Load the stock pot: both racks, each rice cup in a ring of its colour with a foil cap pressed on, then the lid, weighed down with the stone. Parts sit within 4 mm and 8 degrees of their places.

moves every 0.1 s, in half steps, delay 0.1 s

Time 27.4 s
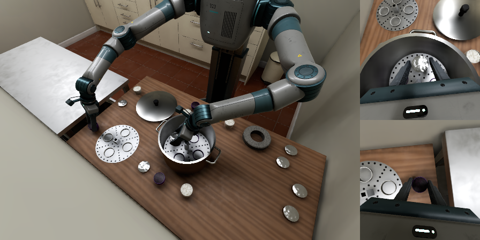C552 R364685387474594478436500576052e419602477 L483675361453587517534500594064e595586358

L495466503
L497474504
hold
hold
hold
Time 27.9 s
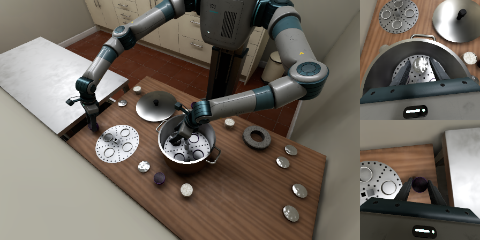C552 R364685387474594478436500576052e419602477 L483670361453587517534500594064e595584358

L502498500500500500472
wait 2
L502498502
hold
L502502502
L502506502
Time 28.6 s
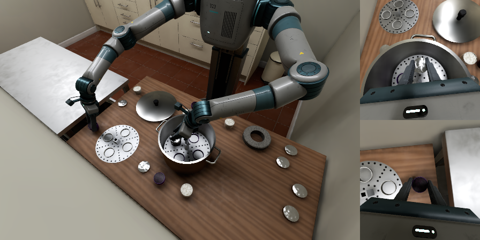C552 R364685387474594478436500577052e419602477 L483670361453587517534499594036e595584358

L502514502
L502522502
L502526502e491516503
L502526502
L504528503
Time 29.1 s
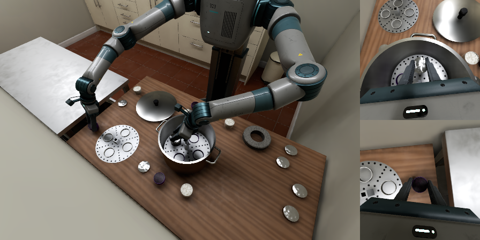C552 R364685387474594477436500576052e419602477 L482672361453586517534500594036e594585358

hold
hold
hold
hold
hold
